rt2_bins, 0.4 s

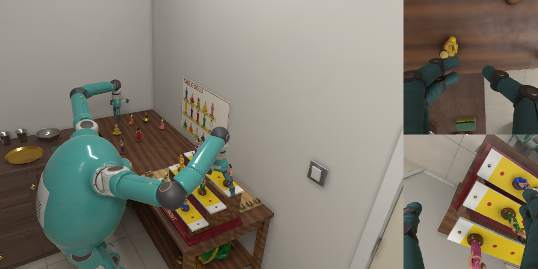R 402 -418 1139, 1 0 -100, -53 85 -1, 126, tips 0 -75 145, 12 75 146, -12 74 146. L 352 690 1005, 0 0 -100, -14 -99 0, 29, tips 0 24 146, 12 -23 147, -12 -23 147. Base. Camera -233 -1259 1907, 49 75 -45, 85 -52 5

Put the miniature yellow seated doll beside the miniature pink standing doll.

0 128 128 128 128 128 128 0 128 128 128 128 128 128 128 128 128 123 166 122 128 128 101 196 128 128 128 128 128 128 128 128 128 128 128 128
